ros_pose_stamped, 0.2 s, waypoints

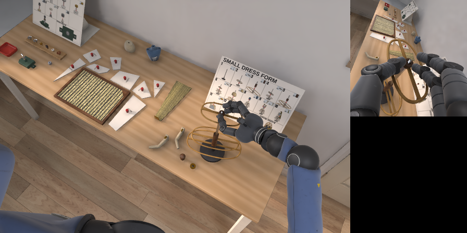R 648 -453 1129, 66 61 -44, 75 -53 39, 17, tips 0 -17 179, 15 27 178, -15 18 182. Base. Camera 28 -328 2087, 52 6 -85, 11 -99 0
pose: {position: {x: 0.6479, y: -0.4532, z: 1.1287}, orientation: {x: -0.700, y: -0.478, z: -0.525, w: 0.078}}
gripper: {position: 0.0172}
thumb: {thumb_x: 0.0000, thumb_y: -0.0174, thumb_z: 0.1786}
index: {index_x: 0.0152, index_y: 0.0267, index_z: 0.1781}
middle: {middle_x: -0.0152, middle_y: 0.0178, middle_z: 0.1818}
base: {forward: 0.0000, left: 0.0000, turn_left: 0.000}

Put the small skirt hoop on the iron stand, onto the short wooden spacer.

pose: {position: {x: 0.6476, y: -0.4526, z: 1.1096}, orientation: {x: -0.700, y: -0.478, z: -0.525, w: 0.078}}
gripper: {position: 0.0023}
thumb: {thumb_x: 0.0000, thumb_y: -0.0120, thumb_z: 0.1769}
index: {index_x: 0.0152, index_y: 0.0270, index_z: 0.1782}
middle: {middle_x: -0.0152, middle_y: 0.0072, middle_z: 0.1777}
